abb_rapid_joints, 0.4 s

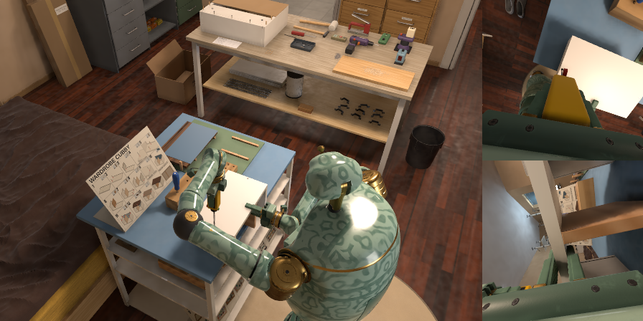R joints 62 33 -117 110 -23 -97 57, 475 -87 166, 96 27 1, 1 0 -100, 16. L joints 111 21 -99 88 -112 107 55, 501 82 342, 5 2 -100, 40 -92 0, 42. Torso joints 361. Base. Camera -299 798 1562, 49 -53 -69, -74 -68 0
T_ROB_R: MoveAbsJ [62.3,33.4,-116.5,109.7,-22.7,-96.6,56.6], vmax, fine, tool0;
T_ROB_R: g_MoveTo 15.8;
T_ROB_L: MoveAbsJ [111.4,21.2,-98.6,88.0,-112.2,106.5,55.0], vmax, fine, tool0;
T_ROB_L: g_MoveTo 41.8;
Set_torso [360.6];
Set_base [0.0,0.0,0.0];

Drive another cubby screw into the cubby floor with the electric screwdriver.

T_ROB_R: MoveAbsJ [62.3,33.4,-116.7,109.7,-22.5,-96.6,56.2], vmax, fine, tool0;
T_ROB_R: g_MoveTo 0.0;
T_ROB_L: MoveAbsJ [109.6,21.5,-98.7,88.3,-112.4,104.9,55.3], vmax, fine, tool0;
T_ROB_L: g_MoveTo 1.4;
Set_torso [359.6];
Set_base [0.0,-0.1,0.0];
